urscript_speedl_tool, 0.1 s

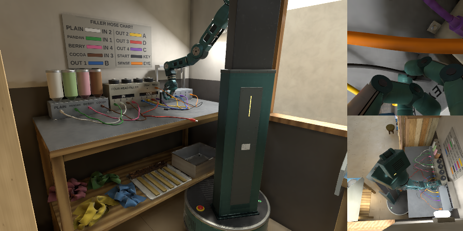R -43 257 1478, -24 92 31, -59 -39 70, 14, tips 0 29 106, 7 4 148, -7 4 149. Base. Camera 298, 0 25 97, 100 -1 0

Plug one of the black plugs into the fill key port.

speedl(in_tool([-0.007, 0.009, 0.003, 0.02, 0.11, 0.14]), a=5)
rq_move(217)
set_thumb([0.000, 0.000, 0.000])
set_index([0.000, 0.000, 0.000])
set_middle([0.000, 0.000, 0.000])
set_base([0.000, 0.000, 0.00])
